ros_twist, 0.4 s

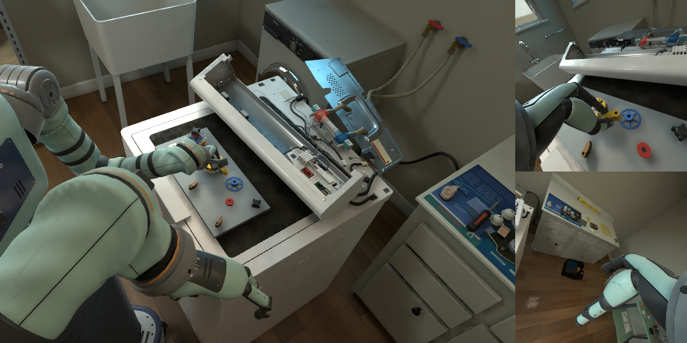R 468 -162 529, 0 0 -100, 100 0 0, 81, tips 13 -10 103, 18 89 104, 3 90 105. L 401 367 121, 40 4 -92, 14 -99 2, 2, tips 12 -28 104, 13 -47 105, 5 -38 53. Base. Camera 479 -320 969, 3 63 -77, 99 9 11

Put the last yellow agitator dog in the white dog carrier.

right_twist: {linear: {x: 0.001, y: -0.001, z: 0.000}, angular: {x: 0.00, y: 0.00, z: 0.00}}
right_gripper: {position: 0.081}
right_thumb: {thumb_x: 0.000, thumb_y: 0.000, thumb_z: 0.000}
right_index: {index_x: 0.000, index_y: 0.000, index_z: 0.000}
right_middle: {middle_x: 0.000, middle_y: 0.000, middle_z: 0.000}
left_twist: {linear: {x: -0.094, y: 0.141, z: -0.008}, angular: {x: 0.00, y: 0.00, z: 1.64}}
left_gripper: {position: 0.000}
left_thumb: {thumb_x: 0.000, thumb_y: 0.000, thumb_z: 0.000}
left_index: {index_x: 0.000, index_y: 0.000, index_z: 0.000}
left_middle: {middle_x: 0.000, middle_y: 0.000, middle_z: 0.000}
cmd_vel: {linear: {x: 0.000, y: 0.000}, angular: {z: 0.000}}
